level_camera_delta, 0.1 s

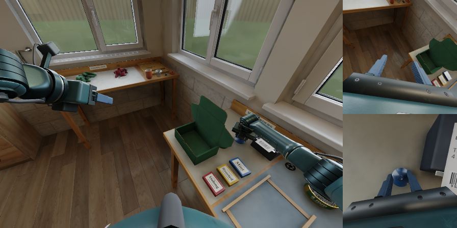R 417 577 492, 28 91 32, 77 -2 -64, 38. L -229 209 328, 14 67 73, 98 -1 -17, 68. Base. Head 0 39. Camera 1412, 0 63 78, 100 0 0

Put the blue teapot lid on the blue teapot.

R500503500 B500500500 E500500
